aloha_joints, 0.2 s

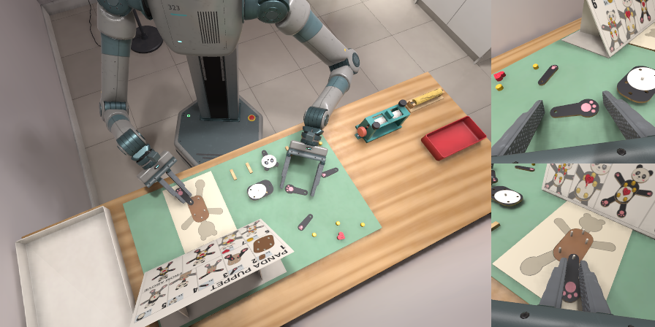R joints 23 19 -27 117 -139 76 -9, 614 -34 33, 47 59 -65, 78 -62 0, 21. L joints -10 49 -3 128 -151 49 23, 568 367 31, 83 -19 -53, -22 -98 0, 101. Torso joints 681. Base. Camera 893 181 1005, -39 0 -92, -4 100 1
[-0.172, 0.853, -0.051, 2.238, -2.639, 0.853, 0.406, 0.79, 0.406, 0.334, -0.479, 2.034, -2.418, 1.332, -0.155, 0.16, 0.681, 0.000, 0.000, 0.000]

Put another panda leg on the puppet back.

[-0.176, 0.850, -0.052, 2.235, -2.641, 0.847, 0.404, 0.79, 0.404, 0.334, -0.480, 2.034, -2.419, 1.330, -0.155, 0.00, 0.681, 0.000, 0.000, 0.000]
